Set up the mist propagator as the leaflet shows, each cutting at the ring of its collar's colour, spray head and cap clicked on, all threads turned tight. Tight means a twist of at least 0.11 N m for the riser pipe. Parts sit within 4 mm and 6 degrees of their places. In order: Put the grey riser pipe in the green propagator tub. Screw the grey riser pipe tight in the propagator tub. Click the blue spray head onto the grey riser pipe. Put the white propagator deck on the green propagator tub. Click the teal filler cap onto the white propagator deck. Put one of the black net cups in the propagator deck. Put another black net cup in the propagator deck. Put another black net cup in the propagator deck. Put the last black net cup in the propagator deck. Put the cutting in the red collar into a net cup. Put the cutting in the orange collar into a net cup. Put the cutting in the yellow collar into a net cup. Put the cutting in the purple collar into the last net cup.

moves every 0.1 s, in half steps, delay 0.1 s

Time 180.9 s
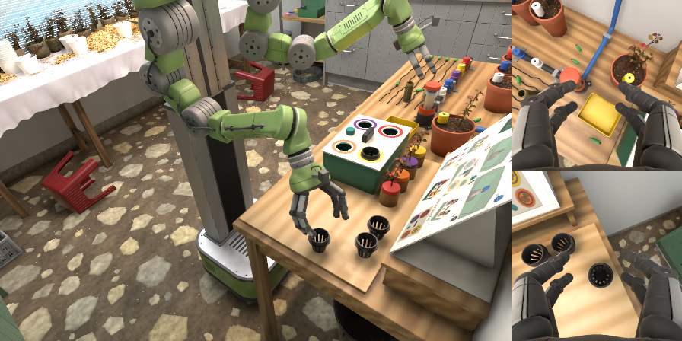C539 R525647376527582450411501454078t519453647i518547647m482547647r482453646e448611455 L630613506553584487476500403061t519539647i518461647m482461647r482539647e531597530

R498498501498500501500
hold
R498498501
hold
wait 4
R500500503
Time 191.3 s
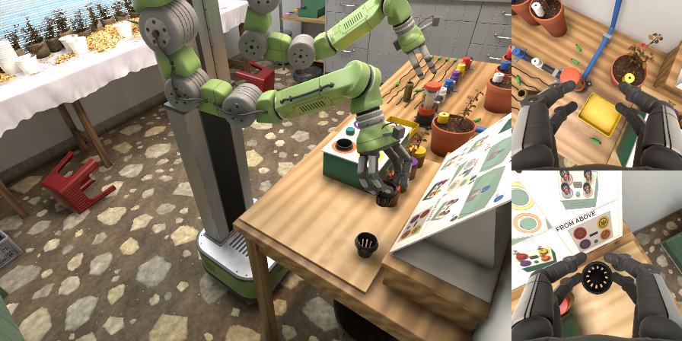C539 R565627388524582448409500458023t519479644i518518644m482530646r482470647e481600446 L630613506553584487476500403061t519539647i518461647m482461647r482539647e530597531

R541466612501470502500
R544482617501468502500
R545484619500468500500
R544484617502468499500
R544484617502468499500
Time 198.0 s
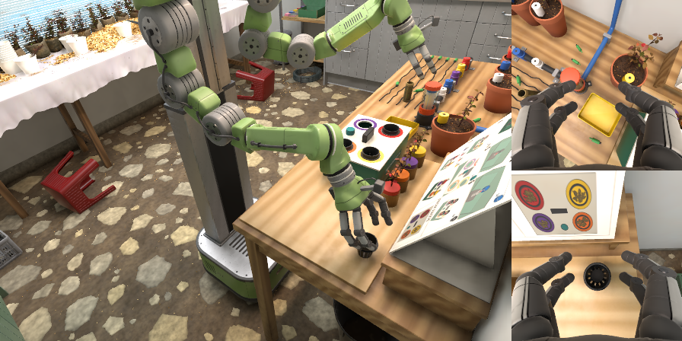C539 R553653370543582463435500424068t519459647i518542647m482541646r482457647e466610441 L630613506553584487476500403061t519539647i518461647m482461647r482539647e530597531

R497518500t500512500i500488500m500488500r500512500
Rt500512500i500488500m500488500r500512500
Rt500501500i500495500m500499500r500501500
Rt500500499i500497499m500495499r500506499
Rt500503498i500494497m500489497r500511497
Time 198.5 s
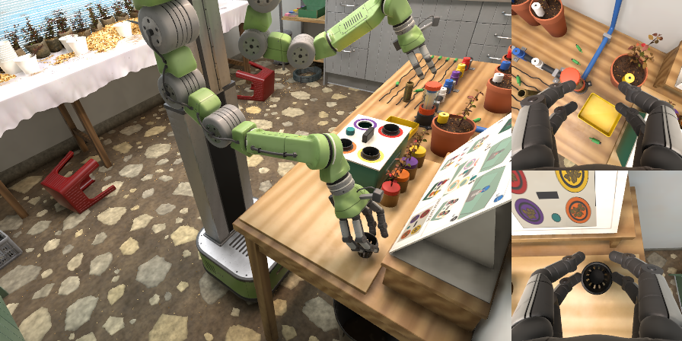C539 R553657370544582463435500424034t519476647i518525647m482530647r482468647e465612441 L630613506553584487476500403061t519539647i518461647m482461647r482539647e530597531

R498492501t500507497i500491496m500486496r500514496
R500456506t500505499i500493498
R502418514500498500500m500487497
R509404542500496500500i500499500r500513497
R515412574500492500500
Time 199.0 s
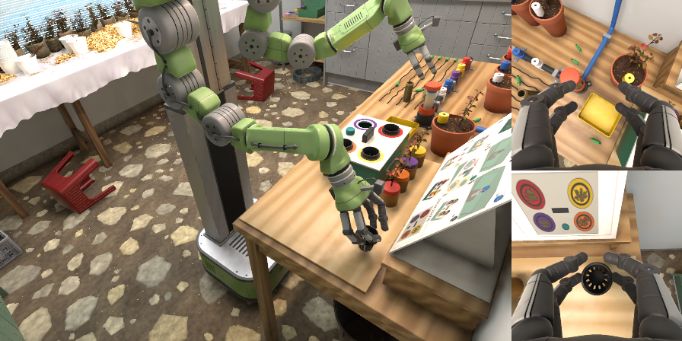C539 R553649371544582463436500424022t519480645i518517644m482530646r482470646e466610442 L630613506553584487476500403061t519539647i518461647m482461647r482539647e530597531

R521434600500490500500
R527456613500488500500
R531468621500488500500
R529470622501488502500
R528470620503486500500
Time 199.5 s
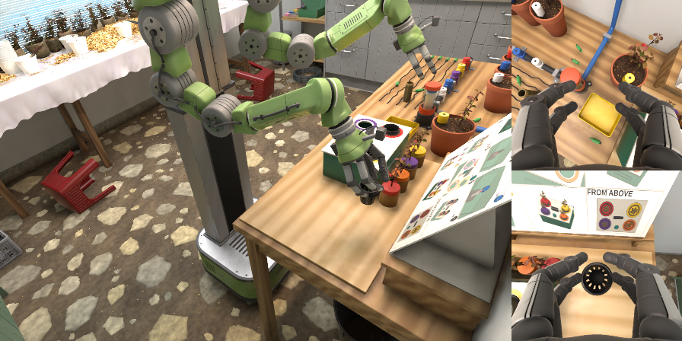C539 R560633397547582466443499418021t519480645i518517644m482530646r482470646e464607450 L630613506553584487476500403061t519539647i518461647m482461647r482539647e530597531

R528470620502486499500
R526470622500488500500
R528470620500488500500
R528470620503486500500
R529470619503486500500
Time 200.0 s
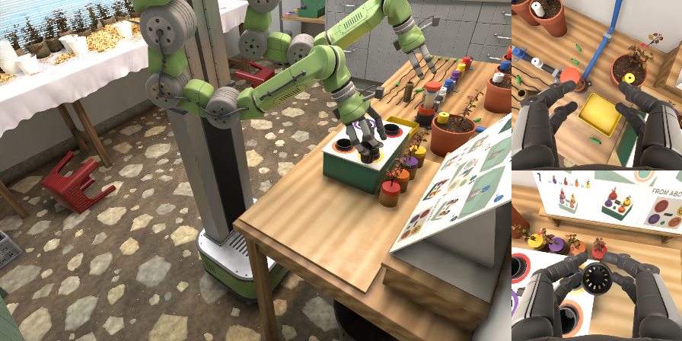C539 R568626429550582472452499412021t519480645i518517644m482530646r482470646e466605457 L630613506553584487476500403061t519539647i518461647m482461647r482539647e530597531

R528468617500488500500
R525470617500488500500
R525470617502486499500
R525474617502486499500
R523498609502488499500e523476533 Le502502499
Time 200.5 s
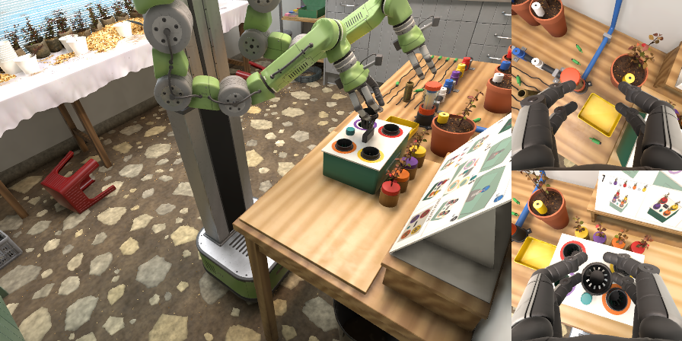C539 R576618460553582478462499407021t519480645i518517644m482530646r482470646e473601466 L630613506553584487476500403061t519539647i518461647m482461647r482539647e530597531

R520528593502490499500
R512560558
R503580526502496499500
R500582506
R496572498
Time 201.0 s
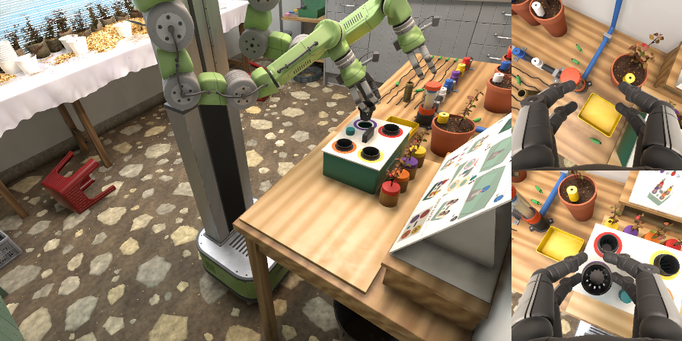C539 R581628481554582482469499405021t519480645i518517644m482529646r482470646e476601472 L630613506553584487476499403061t519539647i518461647m482461647r482539647e530597531

R496556498
R496538498500500500500
R496518501
hold
hold
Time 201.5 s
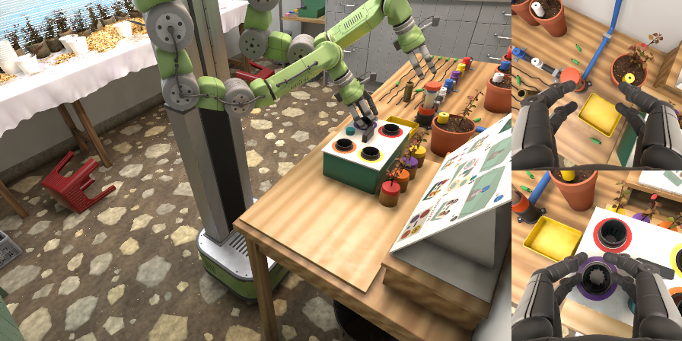C539 R581641480555582482469500405021t519480645i518517644m482530646r482470646e474606471 L630613506553584487476500403061t519539647i518461647m482461647r482539647e530597531

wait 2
Rt500498500i500502501m500489498r500511498
R497498500t500491501i500510502m500498499r500503499
Rt500484502i500518503m500506500r500495500
Rt500485501i500518502m500508500r500492500
Rt500491501m500508500r500492500
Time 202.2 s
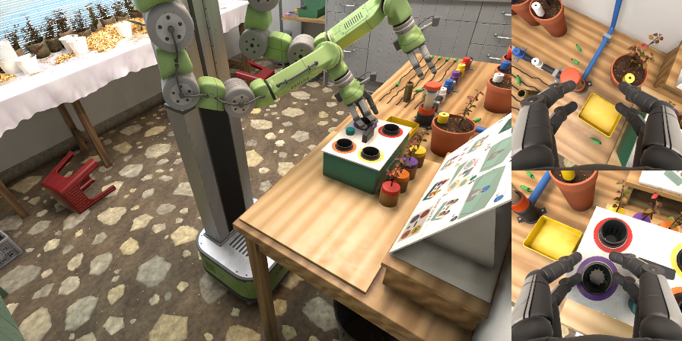C539 R581641481555582482469500405045t519468646i518529646m482533646r482467646e474606471 L630613506553584487476500403061t519539647i518461647m482461647r482539647e530597531

Ri500506500m500504500r500493500
hold
Rr500499500
R497476497t500502500i500498500m500498500r500502500
R497434490500502500500t500506499i500492499m500492499r500508499
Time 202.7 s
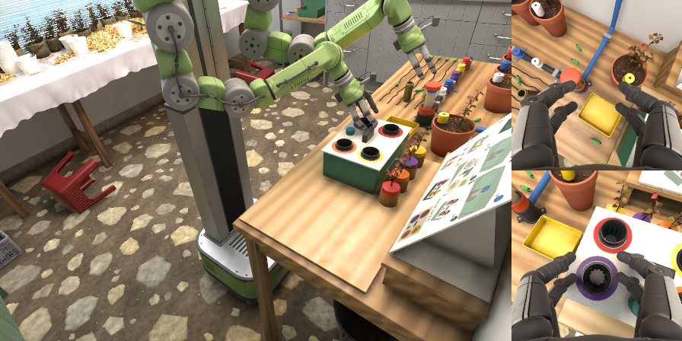C539 R581640480554582482469500405059t519462647i518538646m482538646r482460646e474606471 L630613506553584487476500403061t519539647i518461647m482461647r482539647e530597531

R498424460500514500500t500501500i500499500m500499500r500501500
R499452415500530500500m500500501r500501500
R500486382500540500500m500502501
R500500372500544500500i500501500r500501501
R499504371500544500500
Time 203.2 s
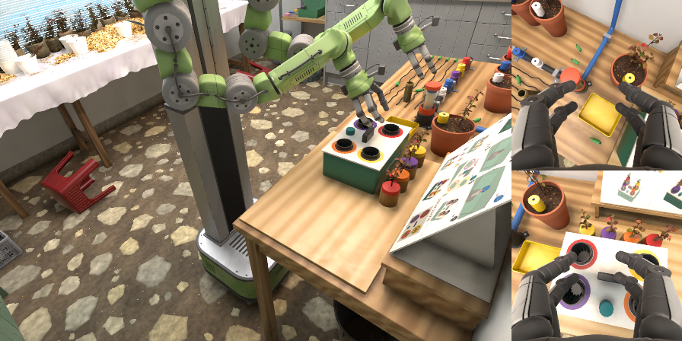C539 R581629461549582471449500414056t519464647i518536646m482536647r482463646e477601468 L630613506553584487476499403061t519539647i518461647m482461647r482539647e530597531

R499504371499544498500
R499504371499544498500
R500502372498544501500
R499512378498542501500
R498528389499538498500
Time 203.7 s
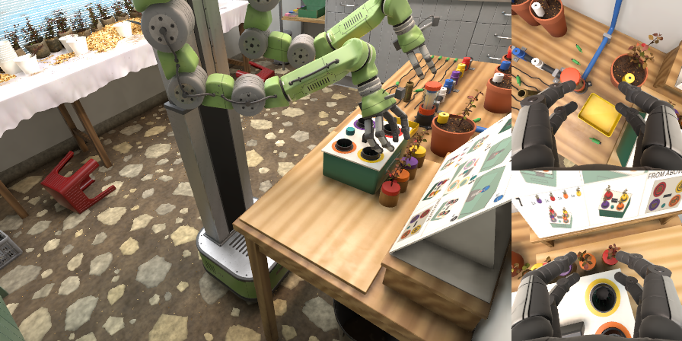C539 R581631427534582454420500440056t519464647i518536646m482536647r482464647e484599460 L630613506553584487476499403061t519539647i518461647m482461647r482539647e530597531

R498548420499528498500
R498562463
R496556493
R497528503499500498500
R497506503
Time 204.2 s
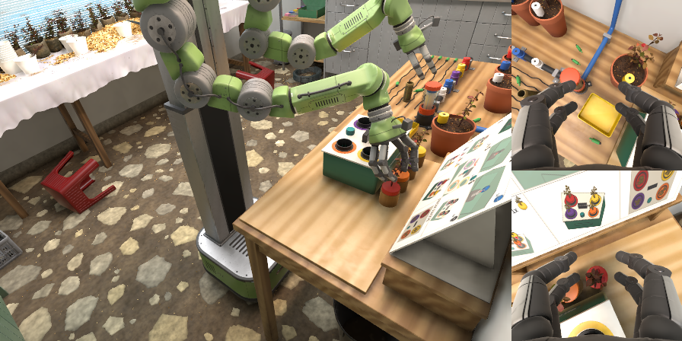C539 R581643413526582449411500454056t519464647i518536646m482536647r482464647e488601455 L630613506553584487476500403061t519539647i518461647m482461647r482539647e530597531

hold
hold
hold
hold
hold
hold
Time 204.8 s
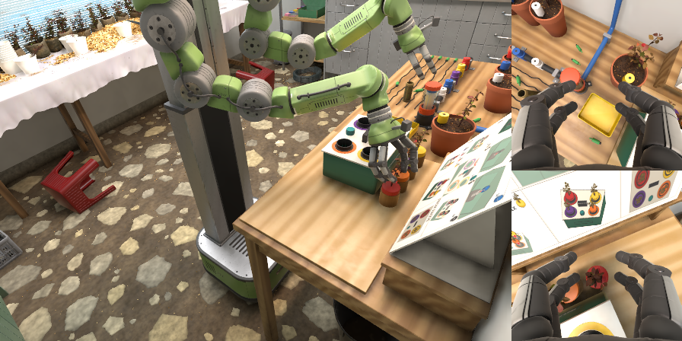C539 R581644413526582449411500454056t519464647i518536646m482536647r482464647e488601455 L630613506553584487476500403061t519539647i518461647m482461647r482539647e530597531

hold
hold
R497498500
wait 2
R497530500
R497562500
R496564501
R497540500
R497520500
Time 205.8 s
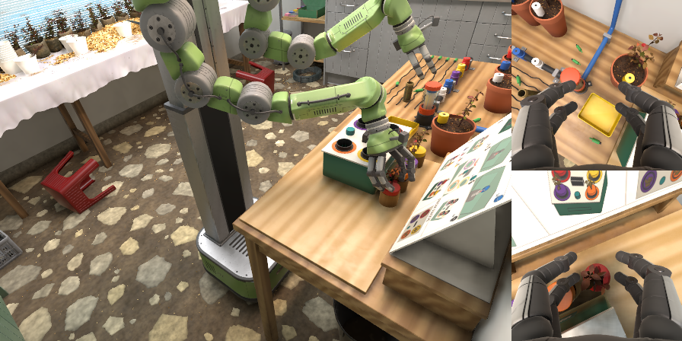C539 R581653413526582449411500455056t519464647i518536646m482536647r482464647e488604455 L630613506553584487476500403061t519539647i518461647m482461647r482539647e530597531

hold
hold
Rr500499500
hold
Rt500504500i500497501m500496500r500503500
Rt500509500i500491500m500491500r500509500
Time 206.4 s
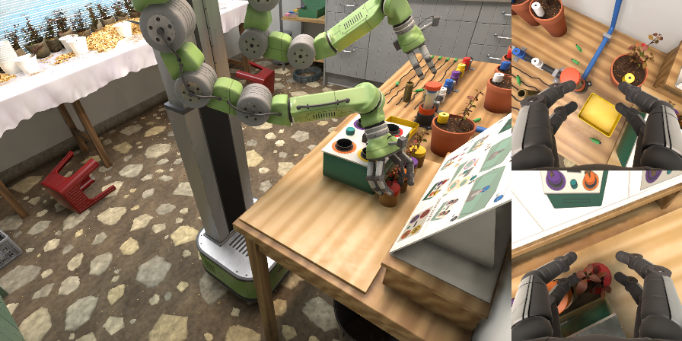C539 R581656413527582449411501455056t519464647i518536646m482536647r482465647e487605455 L630613506553584487476500403061t519539647i518461647m482461647r482539647e530597531

Rt500512500i500488500m500488500r500512500
Rt500512500i500488500m500488500r500512500
Rt500501499i500498499m500496498r500504498
Rt500500499i500496498m500491497r500509497
R497488500t500502498i500493497m500486496r500514496
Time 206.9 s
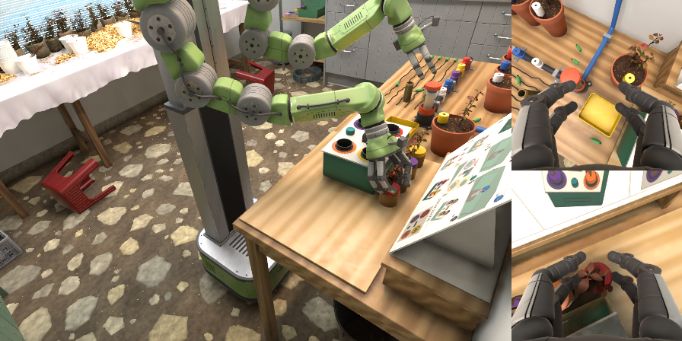C539 R581656413526582449411500454031t519477647i518524647m482530648r482471648e487605455 L630613506553584487476499403061t519539647i518461647m482461647r482539647e530597531

R497448500m500486496r500513496
R498406501
R500378503500498500500i500499499r500513496
R503378516500494500500
R514402554500478500500
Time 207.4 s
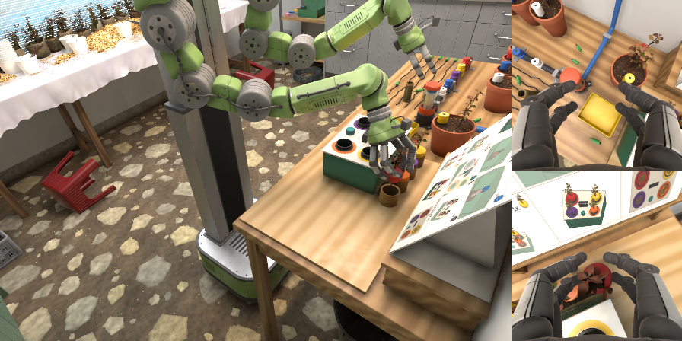C539 R581640413527582449411500454022t519479645i518517644m482529646r482471646e488600455 L630613506553584487476500403061t519539647i518461647m482461647r482539647e530597531

R525434592501462502500
R530456613500452503500r500513497
R532464619500448500500
R531468621500448500500
R532468619502448499500
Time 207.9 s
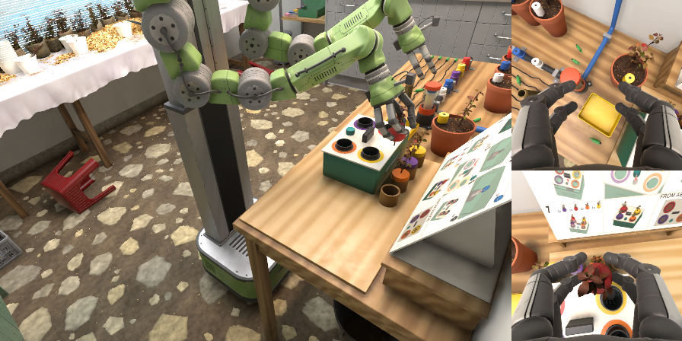C539 R588622437541582461432499427023t519479645i518517643m482530646r482471646e488595461 L630613506553584487476500403061t519539647i518461647m482461647r482539647e530597531

R534472618502448499500
R530486608502454499500
R520526574502468499500
R508566538502482499500
R499584511
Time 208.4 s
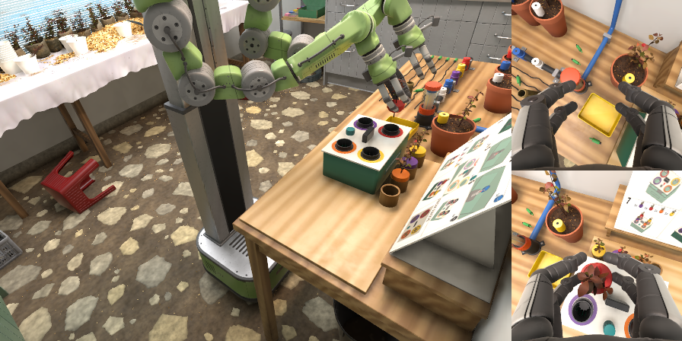C539 R597619465554582480467499406023t519479645i518517643m482530646r482471646e490593468 L630613506553584487476500403061t519539647i518461647m482461647r482539647e530597531

R497576500
R496558498500500500500
R496536498
R497516500
hold
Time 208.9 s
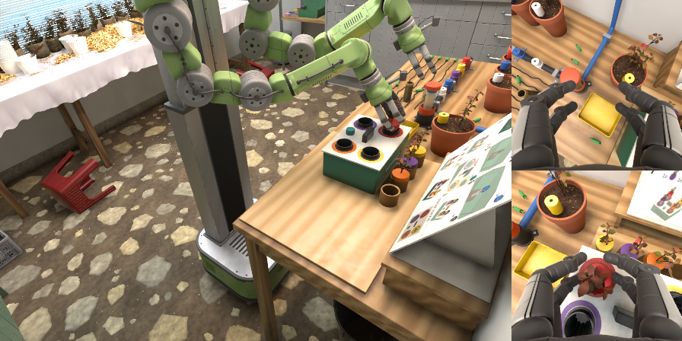C539 R597637467554582482470500405023t519479645i518517643m482530646r482471646e488600468 L630613506553584487476500403061t519539647i518461647m482461647r482539647e530597531

hold
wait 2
Rt500498500i500503501m500490497r500510497
Rt500491501i500511502m500498499r500501499
Rt500485502i500518503m500506500r500493500
Rt500486502i500517503m500508501r500491501
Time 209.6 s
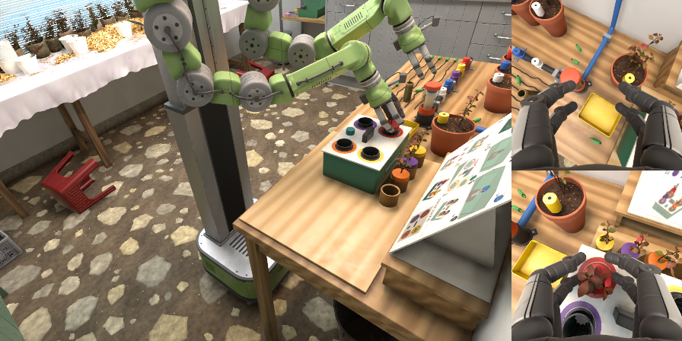C539 R597637467554582482469500405029t519476645i518521644m482530646r482470646e487601468 L630613506553584487476500403061t519539647i518461647m482461647r482539647e530597531

Rm500509501r500491501
Ri500505500m500504500r500496500
R497488500t500501500i500500499m500499500r500501500
R497450500i500499500
R497410500i500499500m500498500r500502500
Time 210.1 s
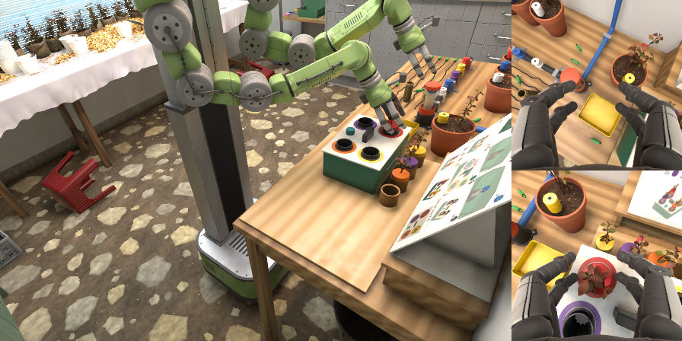C539 R597637467554582482469500405059t519462647i518537646m482538647r482462647e488600468 L630613506553584487476500403061t519539647i518461647m482461647r482539647e530597531

R497386497
R497386487501500504500
R496422454506504513500
R494470419508508522500
R495522400510510528500
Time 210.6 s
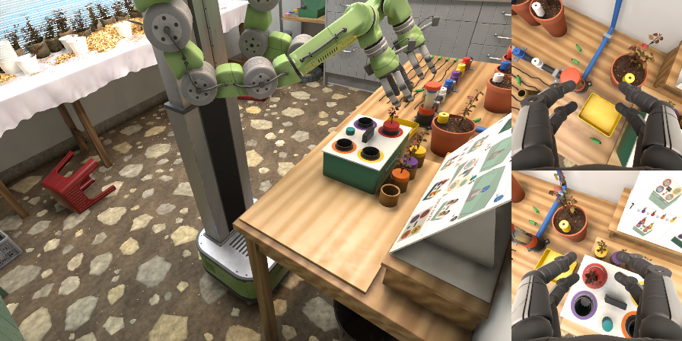C539 R597612463551584483469500405057t519464647i518536647m482536647r482464647e493589467 L630613506553584487476499403061t519539647i518461647m482461647r482539647e530597531

R494556396510510528500
R492570397510510528500
R492574403509510526500
R492580418510508521500
R493586438507506515500
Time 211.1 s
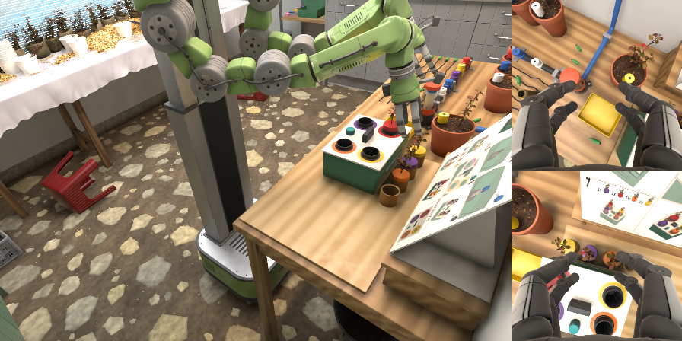C539 R595626436527596488460500408057t519464647i518536647m482536647r482464647e503582454 L630613506553584487476500403061t519539647i518461647m482461647r482539647e530597531

R493582461505504509500
R495568481501502504500
R496538495
hold
hold
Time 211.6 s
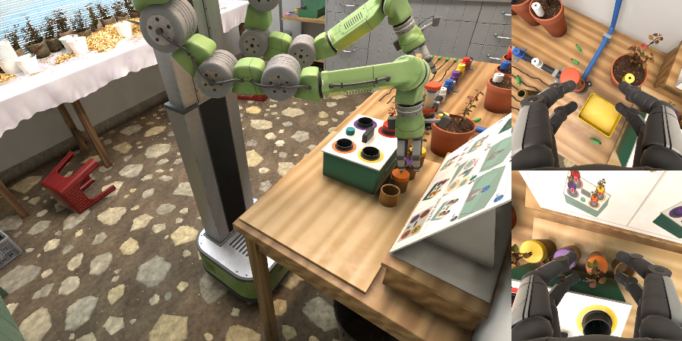C539 R594645427518598491457500410057t519464647i518536647m482536647r482464647e507583448 L630613506553584487476500403061t519539647i518461647m482461647r482539647e530597531

hold
hold
hold
hold
R496512498498506494500
R496528498495510488500
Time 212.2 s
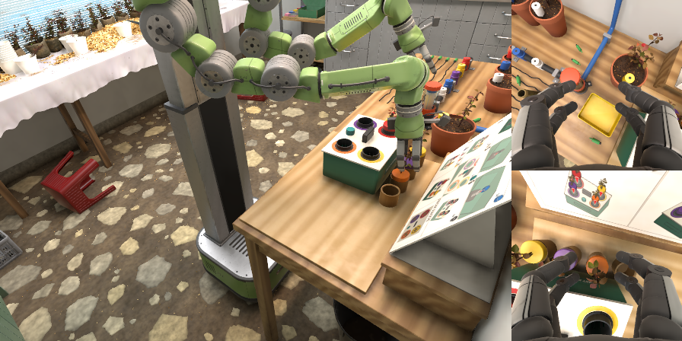C539 R595645427519598491457500410057t519464647i518536647m482536647r482464647e507584448 L630613506553584487476500403061t519539647i518461647m482461647r482539647e530597531

R494544500
R497546500
R497542500
R497530500
R497516500
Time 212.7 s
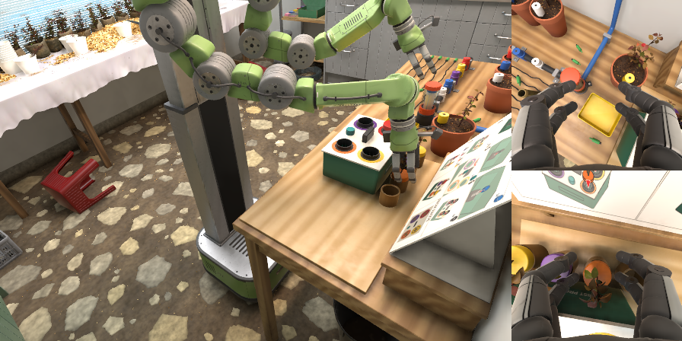C539 R594656427523597488453500412057t519464647i518536647m482536647r482464647e504590449 L630613506553584487476500403061t519539647i518461647m482461647r482539647e530597531

hold
hold
hold
Rt500506500i500494500m500494500r500506500
Rt500512500i500489500m500489500r500511500
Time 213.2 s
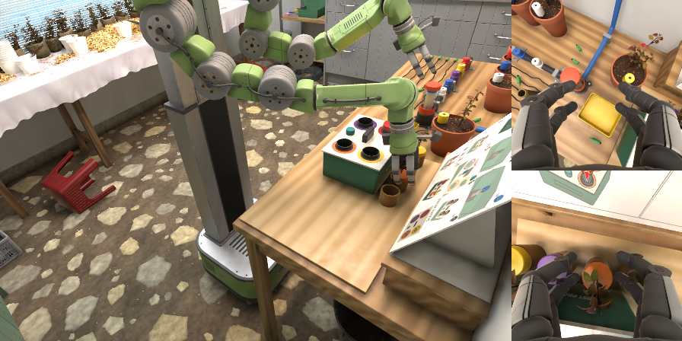C539 R594657427523597488453500412056t519464647i518536647m482536647r482464647e504591449 L630613506553584487476500403061t519539647i518461647m482461647r482539647e530597531

Rt500513500i500488500m500488500r500512500
Rt500505500i500492500m500492500
Rt500500499i500498499m500495498r500505498
R497492500t500502498i500495498m500489497r500511497
R497456500t500506498i500492497m500486496r500514496
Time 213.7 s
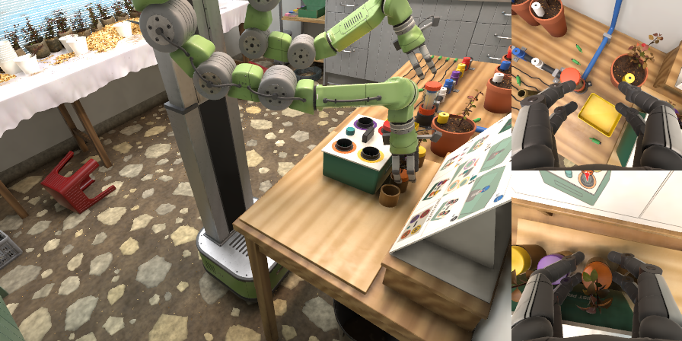C539 R594657427523597488453500412033t519475646i518524646m482530647r482470647e504591449 L630613506553584487476500403061t519539647i518461647m482461647r482539647e530597531

R497414500t500505498i500493498m500486496
R494386500
R487382506
R458402525500496500500
R426430546500492500500
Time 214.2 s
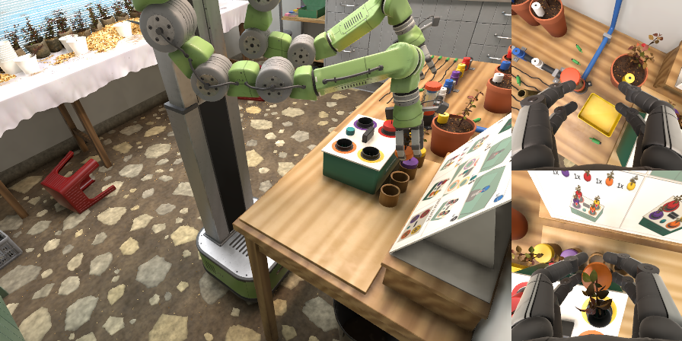C539 R593634428524596488454501411021t519481644i518517644m482529647r482470647e503585449 L630613506553584487476499403061t519539647i518461647m482461647r482539647e530597531

R404456560498492501500
R396468566500490503500
R393476569500490503500
R399482566501490502500
R416508555501492502500
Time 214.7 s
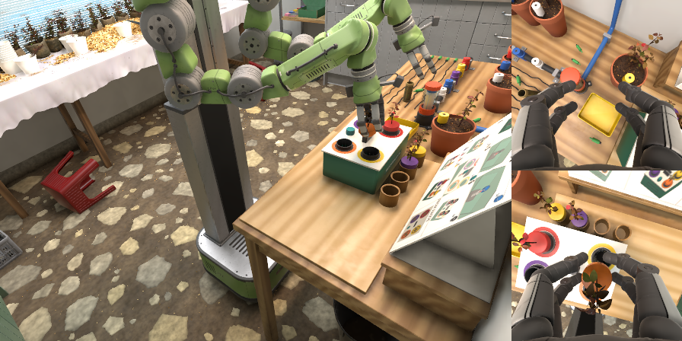C539 R568624444525596490462500408020t519481644i518517644m482529647r482470647e483591457 L630613506553584487476499403061t519539647i518461647m482461647r482539647e530597531

R437538540501494504500
R464560522
R486566509
R496552501
R497534500
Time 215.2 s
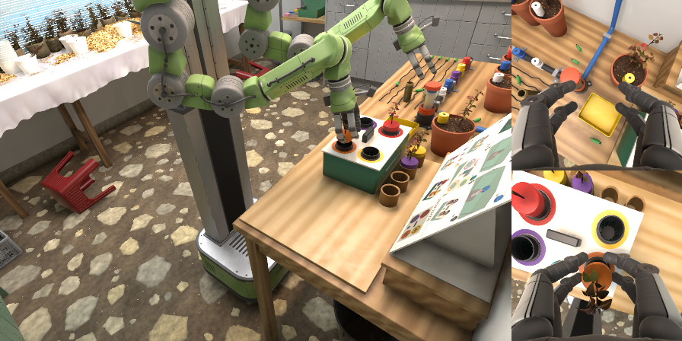C539 R558636451524597491465500406020t519481644i518517644m482529647r482470647e470599460 L630613506553584487476500403061t519539647i518461647m482461647r482539647e531597531

R497516500
hold
hold
hold
hold
Ri500501500m500487497
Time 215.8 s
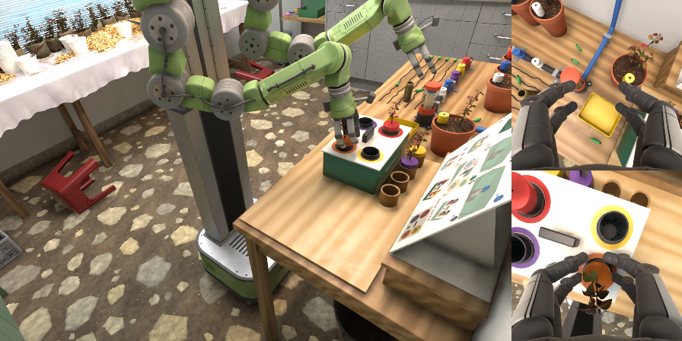C539 R558639451524597491465500406020t519481644i518517644m482529647r482470647e469601460 L630613506553584487476500403061t519539647i518461647m482461647r482539647e530597531

Rt500495501i500506501m500493498r500508498
R497498500499498498500t500487502i500515502m500502499r500498499
Rt500483502i500519503m500508500r500492500
Ri500515502m500508500r500492500
Rr500493500
Rr500497500
